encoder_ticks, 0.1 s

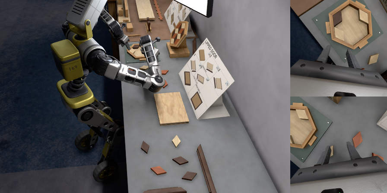R joints 60 35 -58 117 -125 95 45, 461 -97 925, 40 16 -90, 37 -93 0, 51. L joints 97 41 -98 132 -112 91 106, 387 136 932, 41 10 -91, 24 -97 0, 51. Torso joints 371. Base. Camera -359 -1220 1897, 41 60 -69, 83 -56 0
2735,2446,1393,3377,622,3131,2560,51,3152,2511,935,3552,772,3083,3256,51,371,0,0,2048

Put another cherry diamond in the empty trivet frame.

2703,2554,1433,3421,660,3107,2526,51,3140,2408,950,3541,782,3115,3330,51,371,0,0,2048
